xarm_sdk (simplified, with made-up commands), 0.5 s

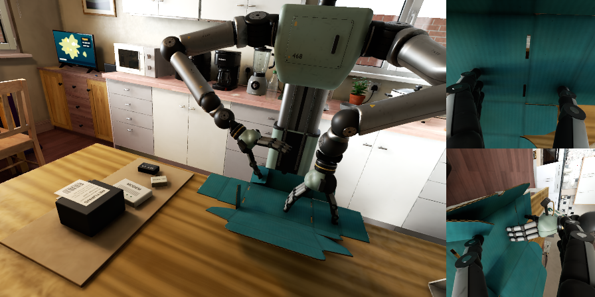R 351 -50 936, 12 87 -48, 6 48 87, 126, tips 0 -75 145, 23 74 147, 0 74 147, -23 74 147. L 432 109 839, 14 -2 -99, 0 100 -2, 126, tips 0 75 145, 23 -74 146, 0 -73 147, -23 -74 147. Base. Camera 1094 13 1313, -86 -29 -43, -36 93 9
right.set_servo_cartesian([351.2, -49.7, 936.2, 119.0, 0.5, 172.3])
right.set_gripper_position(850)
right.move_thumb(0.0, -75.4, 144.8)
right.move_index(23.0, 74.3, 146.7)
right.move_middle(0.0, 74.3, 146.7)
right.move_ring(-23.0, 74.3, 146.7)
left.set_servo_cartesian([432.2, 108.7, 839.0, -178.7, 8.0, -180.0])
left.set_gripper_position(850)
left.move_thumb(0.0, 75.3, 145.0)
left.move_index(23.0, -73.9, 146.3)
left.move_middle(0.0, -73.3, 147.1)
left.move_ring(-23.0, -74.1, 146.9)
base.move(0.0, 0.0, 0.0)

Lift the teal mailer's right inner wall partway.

right.set_servo_cartesian([359.2, -162.1, 936.6, 121.4, 0.4, 172.2])
right.set_gripper_position(847)
right.move_thumb(0.0, -74.9, 145.3)
right.move_index(23.0, 73.4, 146.7)
right.move_middle(0.0, 73.4, 146.7)
right.move_ring(-23.0, 73.4, 146.7)
left.set_servo_cartesian([428.9, 110.8, 828.4, -179.3, 8.0, -180.3])
left.set_gripper_position(782)
left.move_thumb(0.0, 61.2, 149.5)
left.move_index(23.0, -51.6, 152.6)
left.move_middle(0.0, -73.7, 146.9)
left.move_ring(-23.0, -74.0, 147.0)
base.move(-0.1, 0.0, 0.0)
